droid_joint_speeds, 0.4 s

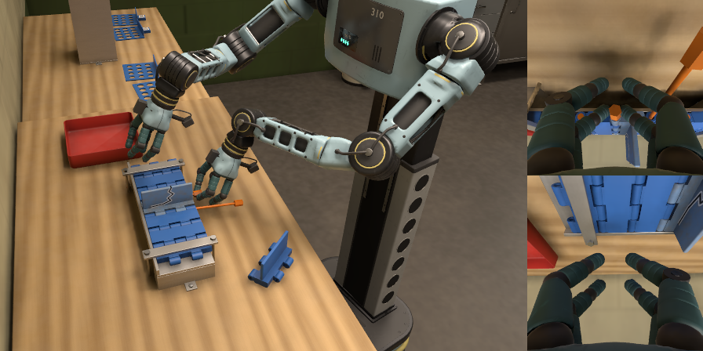R joints 38 27 -38 92 20 -87 -42, 602 -211 155, 48 -12 -87, 25 97 1, 23, tips 19 -19 132, 19 20 131, -19 20 131, -19 -20 131. L joints 40 0 -74 77 13 -73 -31, 485 -98 46, 49 -13 -86, 26 97 0, 14, tips 19 15 131, 19 -15 131, -19 -13 129, -19 13 129. Torso joints 838. Base. Camera 951 761 836, -48 -64 -60, -82 57 5

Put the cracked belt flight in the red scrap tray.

[0.10, -0.45, -0.29, -0.13, -0.29, -0.17, 0.30, 0.81, 0.000, 0.000, 0.000, 0.000, 0.000, 0.000, 0.000, 0.000, 0.000, 0.000, 0.000, 0.000, -0.23, 0.28, -0.17, 0.64, -0.21, -0.28, 0.25, 0.87, 0.000, 0.000, 0.000, 0.000, 0.000, 0.000, 0.000, 0.000, 0.000, 0.000, 0.000, 0.000, 0.001, 0.000, 0.000, 0.000]
